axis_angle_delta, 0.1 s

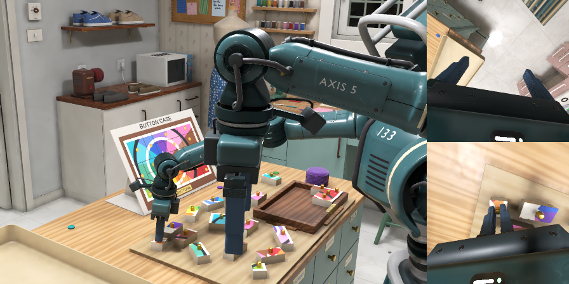R 642 -179 912, 10 1 -99, 12 -99 0, 10. L 372 451 1290, 0 0 -100, 0 100 0, 110. Base. Camera 328 1016 1569, 13 -95 -30, -99 -15 2

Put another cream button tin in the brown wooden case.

right position: -0.1 -0.1 1.8; gripper: 0.0
left position: 0.0 0.0 0.0
base: 0.0 0.0 0.0
